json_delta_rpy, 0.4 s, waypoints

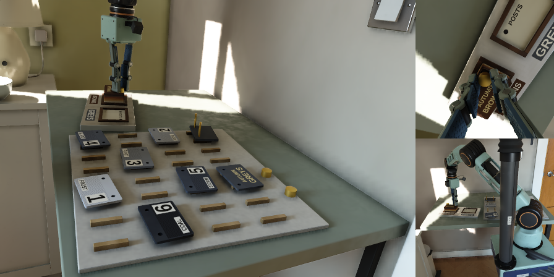R 490 360 74, 0 2 -100, -90 -44 0, 20. Base. Camera 195 -588 319, 50 78 -37, 86 -50 11

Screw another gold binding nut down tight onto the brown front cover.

{"arm": {"position": {"x": -0.9, "y": -0.3, "z": 0.0}, "rotation": {"roll": -0.6, "pitch": 0.6, "yaw": -36.8}, "grip": 0.25}}
